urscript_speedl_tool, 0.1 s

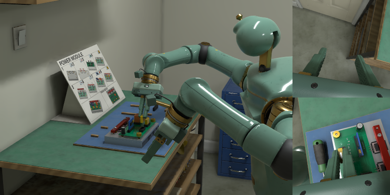R -9 591 1758, -19 83 -52, -94 0 34, 8. L 13 520 1219, -54 83 12, 24 1 97, 60. Camera 702, 0 29 96, 100 -1 0

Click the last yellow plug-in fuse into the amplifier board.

speedl(in_tool([-0.017, -0.001, 0.040, 0.04, 0.00, -0.06]), a=5) # right
rq_move(255) # right
speedl(in_tool([0.001, 0.000, 0.000, 0.00, 0.00, 0.00]), a=5) # left
rq_move(116) # left
